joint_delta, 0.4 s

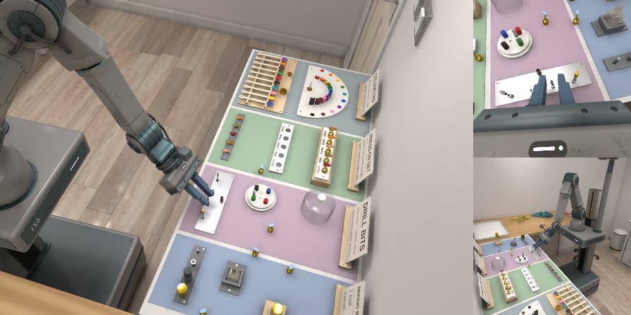R joints -25 32 -4 131 -134 33 -15, 569 103 44, 72 -16 -67, -21 -98 0, 18. Torso joints 484. Base. Camera 720 -396 877, -10 61 -79, 97 23 6

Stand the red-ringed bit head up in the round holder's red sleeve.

R502500500500498500501482 B500500500
